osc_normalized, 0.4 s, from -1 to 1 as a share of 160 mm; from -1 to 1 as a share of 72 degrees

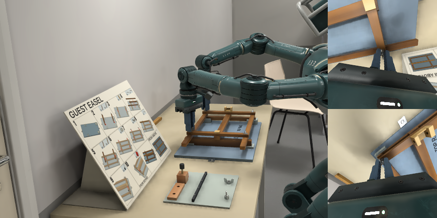R 563 -67 862, 0 -1 -100, -90 43 0, 11. L 565 232 861, 0 0 -100, 45 89 0, 11. Base. Camera 214 1632 1323, 30 -92 -26, -95 -29 -6

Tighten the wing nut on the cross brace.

[0.000, 0.000, 0.000, 0.000, -0.001, 0.024, 0.29, 0.005, 0.004, 0.000, 0.002, -0.001, 0.023, 0.29, 0.000, 0.000, 0.000]
